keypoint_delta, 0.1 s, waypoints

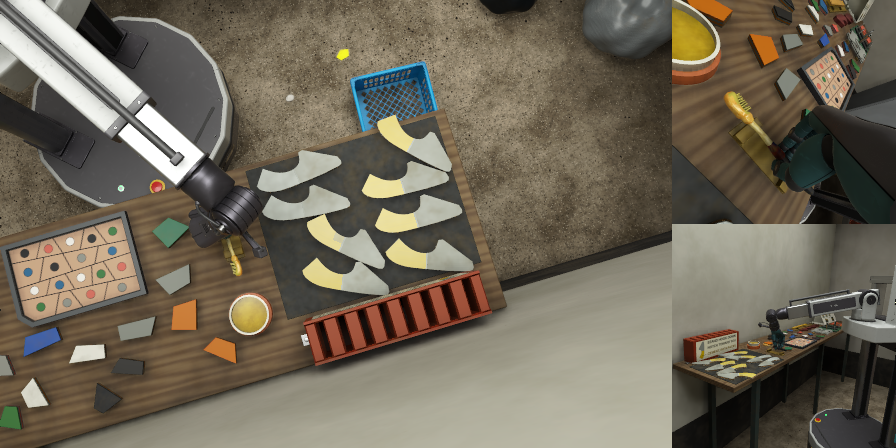R -240 1306 111, 14 96 24, -88 23 -40, 4, tips 15 38 122, 21 57 122, 5 56 123, -12 56 119, -27 53 107. Base. Camera 2144, 0 100 9, 100 0 0

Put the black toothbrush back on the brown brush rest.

R493510497510495504518495509t501514494i500494499m500494497l499500500 B500500500
